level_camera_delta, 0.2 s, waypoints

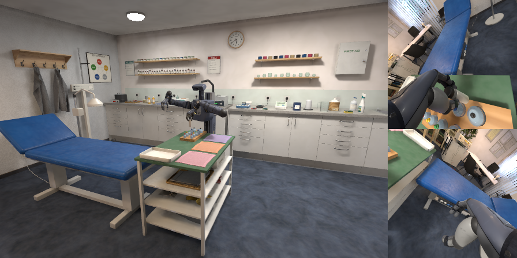R -374 363 2584, 0 100 0, -55 0 -83, 57, tips 15 11 124, 24 83 125, 6 83 125, -10 40 66, -21 39 60. L -48 450 2272, 0 100 1, 97 -1 26, 21, tips 14 -30 125, 23 -66 125, 6 -65 125, -10 -42 56, -22 -41 51. Base. Camera 625, 0 24 97, 100 1 0

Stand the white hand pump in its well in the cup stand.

R500500497 L499500501500500500486t502486496i499507498m500506498r500500500l500500500 B500500504
